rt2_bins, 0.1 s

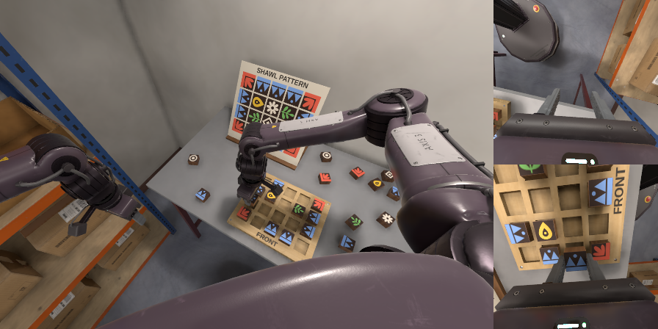R 433 -129 864, 0 0 -100, -68 73 0, 39. L 434 243 943, 0 0 -100, 59 80 0, 60. Base. Camera 126 -20 1517, 56 -17 -81, -28 -96 0

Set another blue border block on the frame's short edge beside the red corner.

0 128 128 128 128 128 128 188 128 128 128 128 128 128 116 128 128 128
